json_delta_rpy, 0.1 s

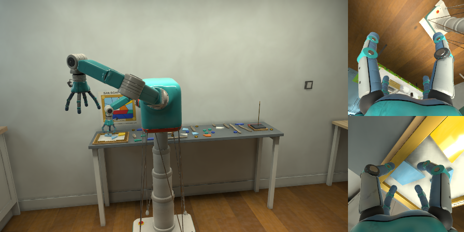R 429 -542 43, 10 -13 -99, 3 99 -13, 64, tips 0 -39 123, 39 0 123, 0 39 123, -40 0 123. L 389 428 485, 0 0 -100, 0 -100 0, 126, tips 0 73 123, 73 0 123, 0 -73 123, -73 0 123. Base. Camera 99 1600 738, -12 -96 -26, -99 13 -2

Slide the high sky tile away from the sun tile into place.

{"right": {"position": {"x": 2.3, "y": -2.9, "z": -0.2}, "rotation": {"roll": -0.1, "pitch": -0.4, "yaw": -0.4}}}
